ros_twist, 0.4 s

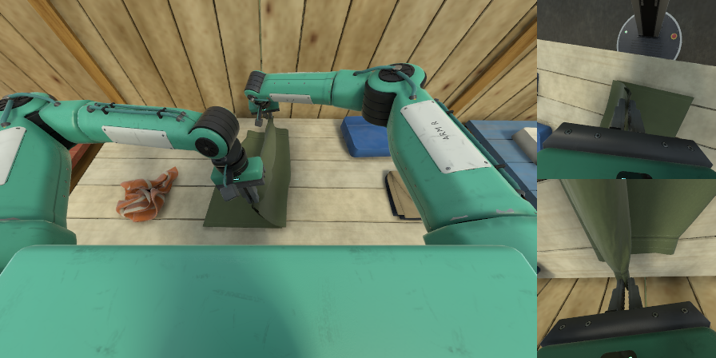R 768 0 921, 44 -17 -88, 1 98 -19, 8. L 333 43 1008, -16 -25 -95, 0 97 -26, 7. Base. Head 0 58. Camera 126 1 1436, 53 0 -85, 0 -100 0

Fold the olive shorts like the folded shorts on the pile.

right_twist: {linear: {x: -0.001, y: 0.053, z: -0.036}, angular: {x: -0.16, y: -0.07, z: 0.01}}
right_gripper: {position: 0.008}
left_twist: {linear: {x: 0.002, y: 0.112, z: -0.074}, angular: {x: -0.21, y: 0.13, z: -0.05}}
left_gripper: {position: 0.008}
cmd_vel: {linear: {x: 0.000, y: 0.000}, angular: {z: 0.000}}
head: {pan: 0.00, tilt: 0.00}
